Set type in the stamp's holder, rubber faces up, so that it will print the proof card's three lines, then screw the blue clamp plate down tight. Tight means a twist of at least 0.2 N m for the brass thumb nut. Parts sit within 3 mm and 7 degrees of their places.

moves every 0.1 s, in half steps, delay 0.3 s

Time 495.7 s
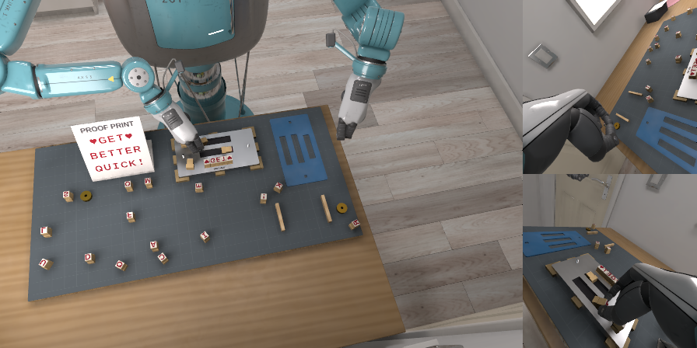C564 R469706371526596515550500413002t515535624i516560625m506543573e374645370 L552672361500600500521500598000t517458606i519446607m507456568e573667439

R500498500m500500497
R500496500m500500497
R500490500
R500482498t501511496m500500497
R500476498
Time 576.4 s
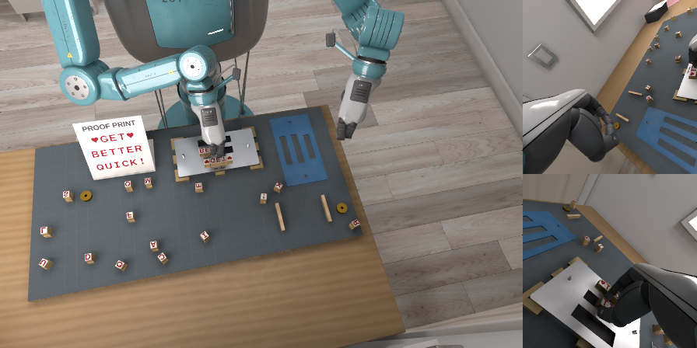C564 R482706366501600500520500402007t515531624i516562624m507544563e406679393 L552672361500600500521500598000t517458606i519446607m507456568e573667439

hold
R500500500i500502500
R500498500
R500494500
R500490498
R500482498500498500500t500499500i500499500m500500502
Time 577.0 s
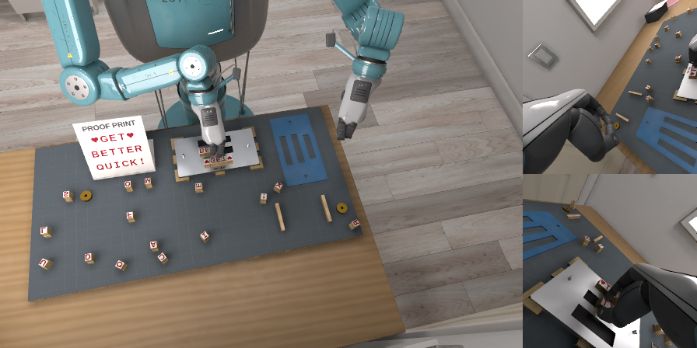C564 R482706366501600500520500402007t515531624i515562625m507544563e406679393 L552672361500600500521500598000t517458606i519446607m507456568e573667439

R498472498500494500500t500498500i500500501m500499506
R495472491500482500500m500498505
R491482478500464500500i500501500m499500506
R486490468500446500500m499500505e441470463
R485496462502434500500e427462459
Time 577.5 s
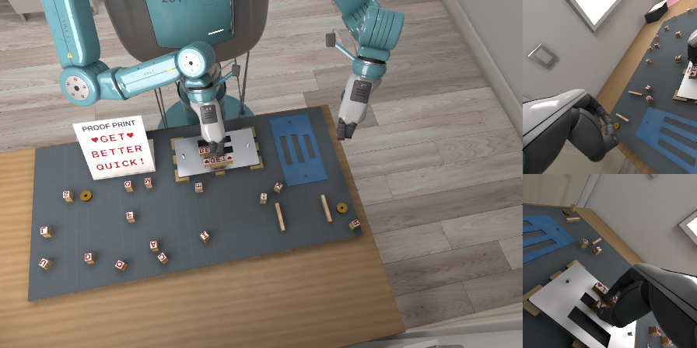C564 R482702366501600500521500402009t515530624i516564625m507544565e407678392 L552672361500600500521500598000t517458606i519446607m507456568e573667439

R484500457502428500500e427454461
R482500457500426500500m500501502
R482500457500426500500
R482500455500426500500
R482500455500426498500
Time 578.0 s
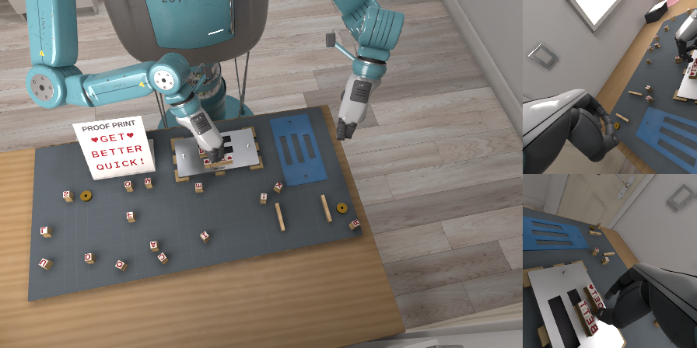C564 R479699358500600501565501424010t515529624i516565625m506543573e392670383 L552672361500600500521500598000t517458606i519446607m507456568e573667439

R482500455502426498500
R484502459500434498500
R489508466500444498500
R493512479500460500500
R495512489500480500500
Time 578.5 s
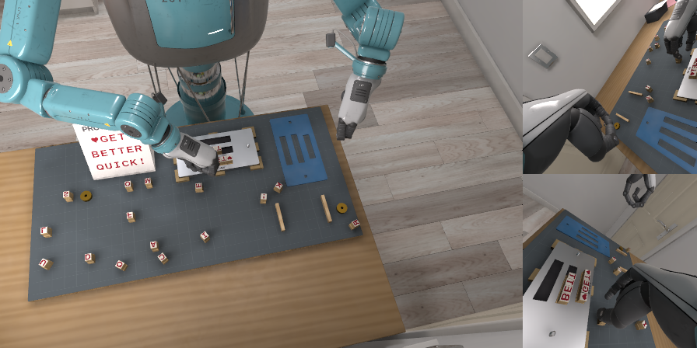C564 R474699347499600500598501481010t515529624i516565625m506544574e384657374 L552672361500600500521500598000t517458606i519446607m507456568e573667439

R499510496500492500500
R500504500
hold
hold
hold
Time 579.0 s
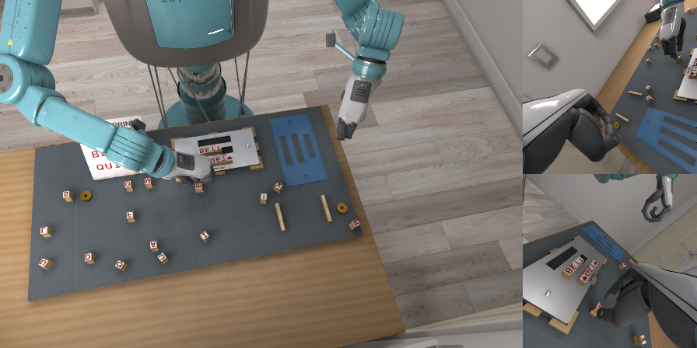C564 R472702341500600500599500511010t515529624i516565625m506544574e387654371 L552672361500600500521500598000t517458606i519446607m507456568e573667439

hold
R501502496500502500500
R501504492
R501508494
R500512498
R500516500
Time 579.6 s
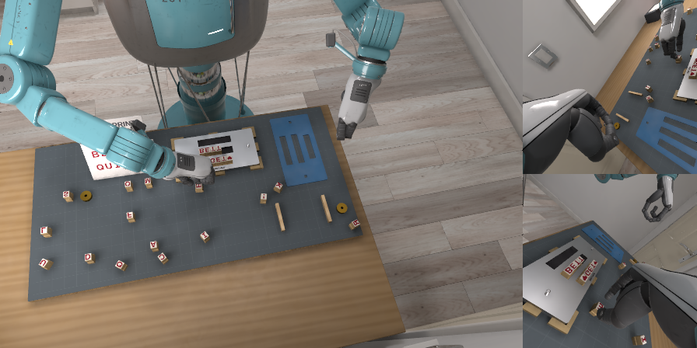C564 R472702341500600500599500511010t515529624i516565625m506544574e387654371 L552672361500600500521500598000t517458606i519446607m507456568e573667439

R500520500
R500518500
R498512500
hold
hold
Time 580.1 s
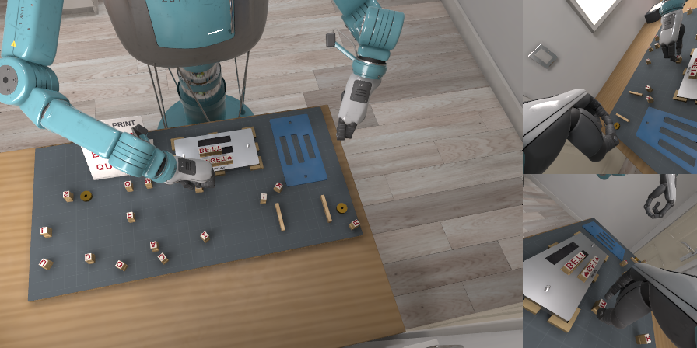C564 R473706341500600500599500511010t515529624i516565625m506544574e388656372 L552672361500600500521500598000t517458606i519446607m507456568e573667439

hold
Rt500504500i500496500
hold
Ri500496500
Rt500503500i500496500
Rt500501500i500497499
Rt501506498i501493497m500500498
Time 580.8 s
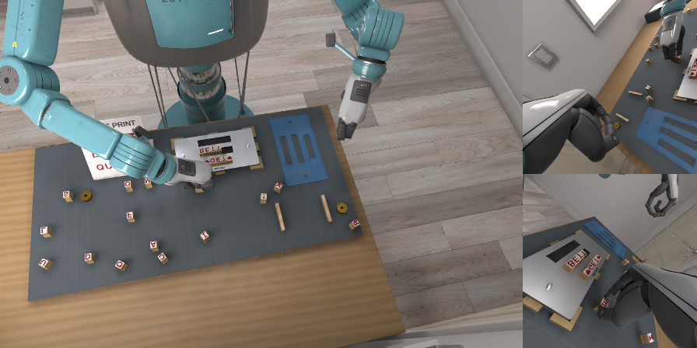C564 R472707341500600500599500511006t515532624i516562625m506544574e388656372 L552672361500600500521500598000t517458606i519446607m507456568e573667439

Rt501511496i502489496m500500497
Rt501512496m500500497
R500496500m500500497
R500488500m500500497
R500474500m500500497
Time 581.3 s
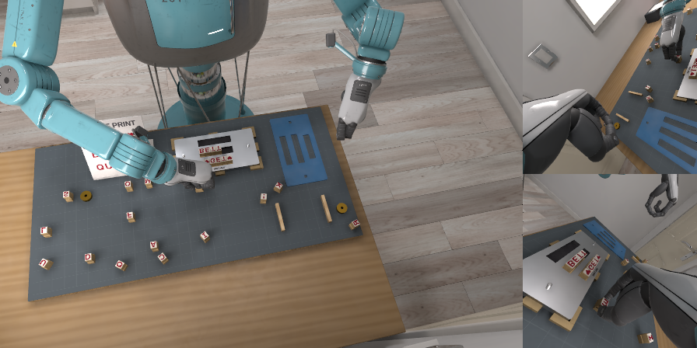C564 R472707341500600500599500511003t515534624i516559624m506544573e388656372 L552672361500600500521500598000t517458606i519446607m507456568e573667439

R502460500500502500500m500500497
R505458507500510500500
R508466517500524498500m500500497
R514480528501542496500
R519494539499560494500m500500497
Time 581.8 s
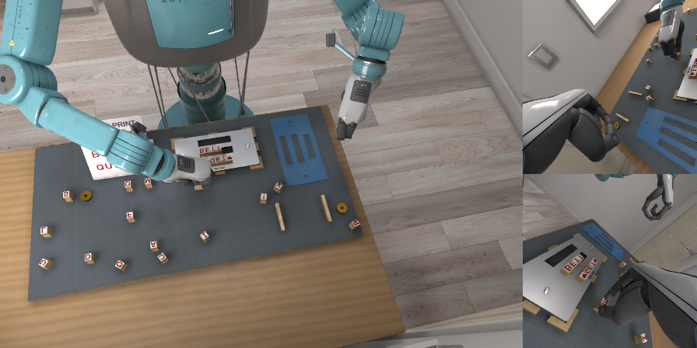C564 R472702341500600500599500510003t515534623i516559625m506544568e387655371 L552672361500600500521500598000t517458606i519446607m507456568e573667439

R523500548499570494500
R527500550497572492500
R527500550497574492500m500501498
R527500550495574493500
R527500548495576495500
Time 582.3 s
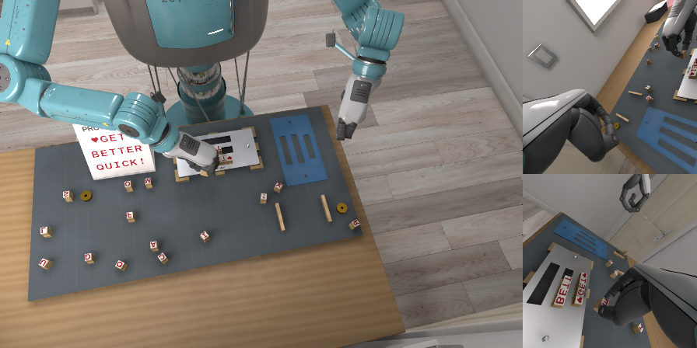C564 R476697349503600499595497469003t515534623i516559625m506544564e383658375 L552672361500600500521500598000t517458606i519446607m507456568e573667439

R527500548493576495500
R526500546492570497500
R522504542494562499500
R516510531496546499500
R510516518496528499500
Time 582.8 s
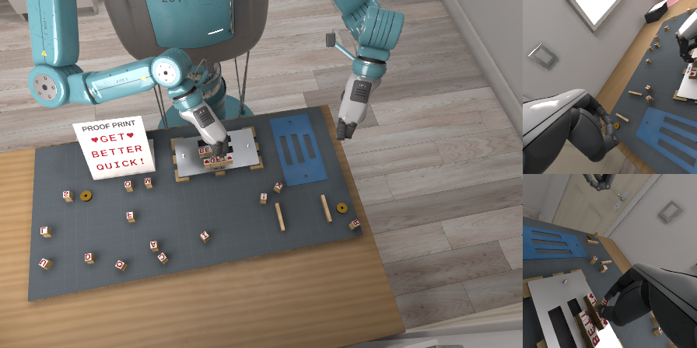C564 R483697361506599491555489417003t515534623i516559625m506545562e397674387 L552672361500600500521500598000t517458606i519446607m507456568e573667439

R503518508498512502500e513504506
R502518502
R500516500
R500512500
R500506500
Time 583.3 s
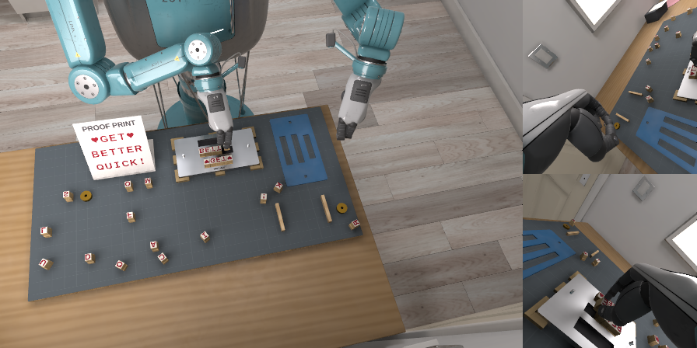C564 R487700368504599486522485404003t515534623i516559625m506545562e410680395 L552672361500600500521500598000t517458606i519446607m507456568e573667439

hold
hold
hold
hold
hold
R498502500500502500500
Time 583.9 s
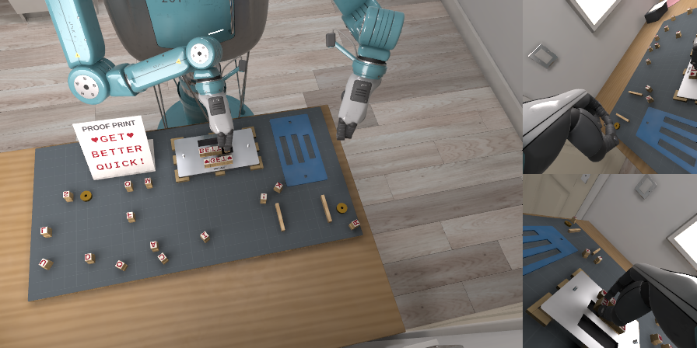C564 R487702368503599486522486404003t515534623i516559625m506545562e410680395 L552672361500600500521500598000t517458606i519446607m507456568e573667439

R496506499500508498500
R494508499502508498500
R496508499
R498506500
R497504504502500500500
R498502502506500501500
R499504496514500502500t502510497
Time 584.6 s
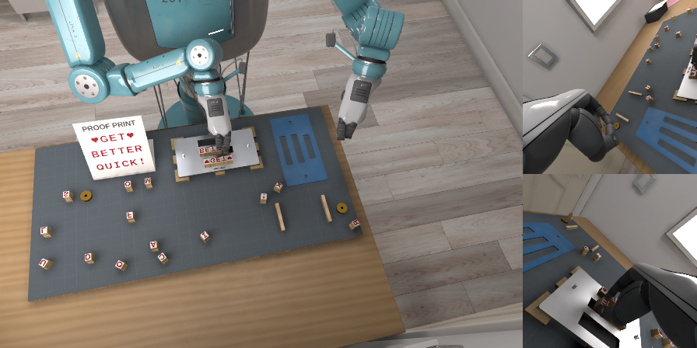C564 R486704368504599487518487403003t515534623i516559625m506545562e409681396 L552672361500600500521500598000t517458606i519446607m507456568e573667439

R501506494516500504500
R501508494514500504500
R501506496510500501500
R499506496506500501500
R498504498504500501500
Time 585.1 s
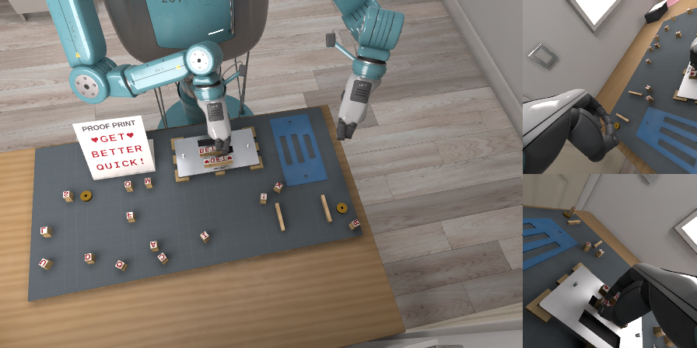C564 R486705368501600496518496402003t516534623i516559625m506545562e410681396 L552672361500600500521500598000t517458606i519446607m507456568e573667439

hold
hold
hold
Rt501505499i501495499
R500502500t499500500i500499500
Rt500499500i500501500
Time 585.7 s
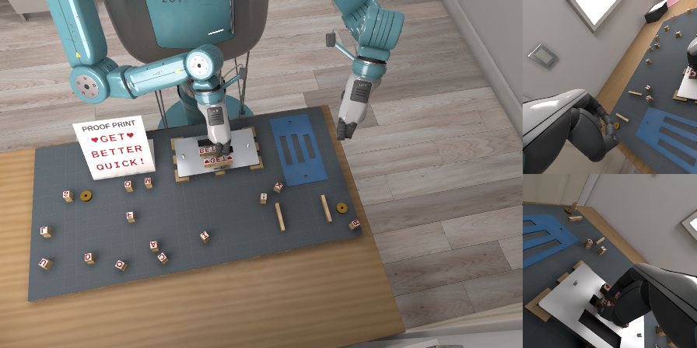C564 R485706367501600500518500402003t516534623i516559625m506545562e411680396 L552672361500600500521500598000t517458606i519446607m507456568e573667439

Rt500499500i500502500
Rt501499500
Rt500499500
hold
hold
